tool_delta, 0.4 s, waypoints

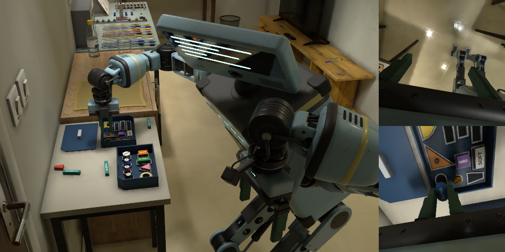R -320 790 1289, 0 100 0, 99 0 17, 21. L 140 545 569, 0 100 0, -37 0 93, 110. Base. Camera 1641, 0 52 86, 100 0 0

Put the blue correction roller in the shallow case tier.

R499501526500500500479 L500500500
